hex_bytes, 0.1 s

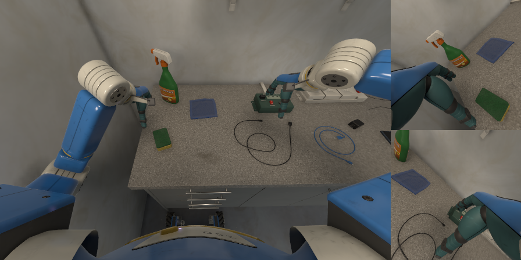R 280 351 382, 0 100 0, -1 0 100, 96, tips 15 -12 123, 21 106 124, 4 106 125. L -175 381 364, 0 100 0, 1 0 -100, 96, tips 15 12 123, 21 -106 124, 4 -106 125. Base. Camera 1473, 0 80 60, 100 0 0

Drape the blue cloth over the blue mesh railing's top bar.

8048027FC8018028010008008008008008008008008008008018008008008018010008007F380080080D80080080D800800800800
